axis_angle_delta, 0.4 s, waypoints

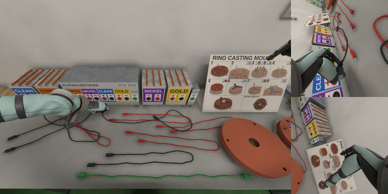R 470 -409 343, 11 -27 -96, 93 36 0, 61, tips 13 -11 103, 13 89 104, 5 37 63. L 522 214 61, 42 13 -90, -28 96 1, 1, tips 14 -30 90, 15 -48 91, 5 -38 53. Base. Head 0 34. Camera 183 0 507, 70 0 -72, 0 -100 0

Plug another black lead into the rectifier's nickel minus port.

right position: 0.1 -0.1 -0.1; rotation: -0.17 -0.95 -0.26 0.1; gripper: 6.0; thumb: 0.0 0.0 0.0; index: 0.0 0.0 0.0; middle: 0.0 0.0 0.1
left position: -0.8 5.6 -0.6; rotation: -0.05 0.01 -1.00 15.1; gripper: 0.0; thumb: 0.4 -2.4 -1.7; index: 0.6 2.3 -2.0; middle: 0.0 0.0 0.0
base: 0.0 -0.1 0.0
